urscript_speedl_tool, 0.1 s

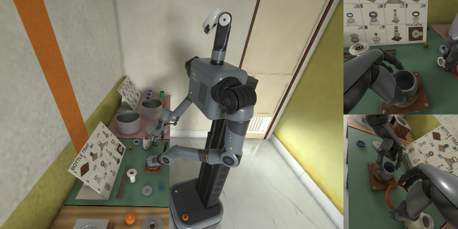R -68 806 863, 0 100 -1, -67 -1 -74, 62, tips 17 7 124, 27 86 125, 6 86 124, -13 42 59. L -98 862 738, -2 81 58, 98 -9 17, 35, tips 16 -12 123, 27 -82 125, 6 -45 64, -14 -43 56. Base. Camera 930, 2 54 84, 100 -4 0

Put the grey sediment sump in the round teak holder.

speedl(in_tool([0.000, 0.000, 0.000, 0.00, 0.00, 0.00]), a=5) # right
rq_move(129) # right
set_thumb([0.000, 0.000, 0.000]) # right
set_index([0.000, 0.000, 0.000]) # right
set_middle([0.000, 0.000, 0.000]) # right
set_ring([0.000, 0.000, 0.000]) # right
speedl(in_tool([0.000, 0.000, 0.000, 0.00, 0.00, 0.00]), a=5) # left
rq_move(138) # left
set_thumb([0.005, 0.053, 0.000]) # left
set_index([0.005, -0.055, 0.000]) # left
set_middle([0.000, 0.000, 0.033]) # left
set_ring([-0.001, 0.005, 0.025]) # left
set_base([0.000, 0.000, 0.00])
